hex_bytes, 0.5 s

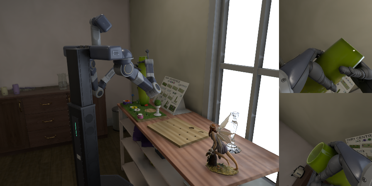R 35 195 1901, -62 14 77, 78 -1 62, 96, tips 15 -14 122, 21 110 122, 4 105 126, -13 108 121, -28 105 102. L 23 258 1905, 93 25 -27, -29 4 -96, 96, tips 17 19 120, 21 -111 122, 5 -108 124, -13 -108 121, -28 -109 99. Base. Camera 638, 0 25 97, 100 2 0

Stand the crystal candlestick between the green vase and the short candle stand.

7A87FC6778047FD81A0007FC79F7D38008267E77FF8787BE80085D7CF7F884C7C57FD7FB6578008008000007DF86F7A67FC7987B880075D7977FF75679B7FC78E79A800800800
